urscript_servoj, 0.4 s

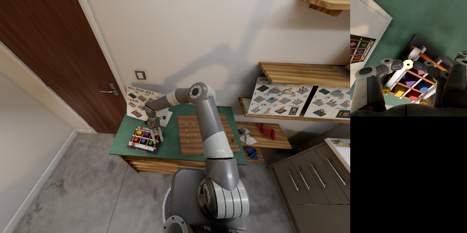R joints -8 70 47 88 -75 62 -144, 511 379 915, -5 -2 -100, -92 -39 6, 21, tips 0 -24 157, 30 122 159, 0 20 158, -30 121 160. Torso joints 929. Base. Camera 14 164 1791, 60 6 -79, 9 -100 0
servoj([-0.1429, 1.2160, 0.8153, 1.5344, -1.3006, 1.0757, -2.5189])
rq_move(220)
set_thumb([0.000, -0.024, 0.157])
set_index([0.030, 0.122, 0.159])
set_middle([0.000, 0.020, 0.158])
set_ring([-0.030, 0.121, 0.160])
set_torso([0.929])
set_base([0.000, 0.000, 0.0000])

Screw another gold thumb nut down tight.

servoj([-0.1714, 1.1799, 0.7495, 1.5469, -1.1990, 0.9956, -2.1683])
rq_move(244)
set_thumb([0.000, -0.011, 0.150])
set_index([0.030, 0.126, 0.155])
set_middle([0.000, 0.000, 0.148])
set_ring([-0.030, 0.125, 0.156])
set_torso([0.930])
set_base([0.000, 0.000, 0.0003])
